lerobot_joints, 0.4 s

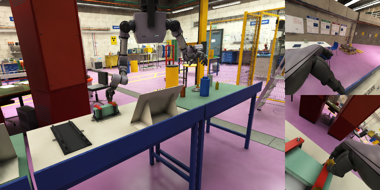R joints -9 8 87 -13 -108 144, 238 -405 127, 0 0 -100, -83 -56 0, 17, tips 16 30 124, 22 63 125, 5 61 125, -12 43 56, -28 41 51. L joints -18 30 132 29 -41 52, 459 262 427, 40 -63 -66, -91 -32 -24, 96, tips 15 12 123, 26 -105 124, 5 -106 125, -16 -106 122, -40 -102 103. Torso joints 764. Base. Camera 1669 -280 569, -95 11 -28, 12 99 -4
{"right_j1.pos": -9.2, "right_j2.pos": 7.9, "right_j3.pos": 87.0, "right_j4.pos": -12.9, "right_j5.pos": -108.3, "right_j6.pos": 144.4, "right_grip.pos": 18, "right_thumb_x.pos": 15.6, "right_thumb_y.pos": 29.9, "right_thumb_z.pos": 124.2, "right_index_x.pos": 21.9, "right_index_y.pos": 63.2, "right_index_z.pos": 125.0, "right_middle_x.pos": 5.0, "right_middle_y.pos": 60.6, "right_middle_z.pos": 124.6, "right_ring_x.pos": -11.8, "right_ring_y.pos": 43.2, "right_ring_z.pos": 55.9, "right_little_x.pos": -27.8, "right_little_y.pos": 40.5, "right_little_z.pos": 51.0, "left_j1.pos": -18.0, "left_j2.pos": 30.1, "left_j3.pos": 132.1, "left_j4.pos": 28.6, "left_j5.pos": -41.4, "left_j6.pos": 51.7, "left_grip.pos": 100, "left_thumb_x.pos": 15.1, "left_thumb_y.pos": 12.0, "left_thumb_z.pos": 123.1, "left_index_x.pos": 25.9, "left_index_y.pos": -105.5, "left_index_z.pos": 124.4, "left_middle_x.pos": 5.0, "left_middle_y.pos": -106.3, "left_middle_z.pos": 125.3, "left_ring_x.pos": -16.1, "left_ring_y.pos": -106.4, "left_ring_z.pos": 121.7, "left_little_x.pos": -39.7, "left_little_y.pos": -102.1, "left_little_z.pos": 103.1, "t1.pos": 764.3, "forward.pos": 0.0, "left.pos": 0.0, "turn_left.pos": 0.0}

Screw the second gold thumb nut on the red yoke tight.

{"right_j1.pos": -9.0, "right_j2.pos": 8.0, "right_j3.pos": 86.9, "right_j4.pos": -12.7, "right_j5.pos": -108.6, "right_j6.pos": 144.6, "right_grip.pos": 21, "right_thumb_x.pos": 15.4, "right_thumb_y.pos": 27.9, "right_thumb_z.pos": 124.4, "right_index_x.pos": 21.9, "right_index_y.pos": 64.2, "right_index_z.pos": 125.0, "right_middle_x.pos": 5.0, "right_middle_y.pos": 61.6, "right_middle_z.pos": 124.6, "right_ring_x.pos": -11.7, "right_ring_y.pos": 43.3, "right_ring_z.pos": 55.9, "right_little_x.pos": -27.6, "right_little_y.pos": 40.6, "right_little_z.pos": 51.0, "left_j1.pos": -18.0, "left_j2.pos": 30.2, "left_j3.pos": 132.2, "left_j4.pos": 28.7, "left_j5.pos": -41.4, "left_j6.pos": 51.7, "left_grip.pos": 100, "left_thumb_x.pos": 15.0, "left_thumb_y.pos": 11.9, "left_thumb_z.pos": 123.1, "left_index_x.pos": 25.9, "left_index_y.pos": -105.4, "left_index_z.pos": 124.4, "left_middle_x.pos": 5.0, "left_middle_y.pos": -106.2, "left_middle_z.pos": 125.3, "left_ring_x.pos": -16.1, "left_ring_y.pos": -106.4, "left_ring_z.pos": 121.6, "left_little_x.pos": -39.7, "left_little_y.pos": -102.0, "left_little_z.pos": 103.2, "t1.pos": 764.3, "forward.pos": 0.0, "left.pos": 0.0, "turn_left.pos": 0.0}
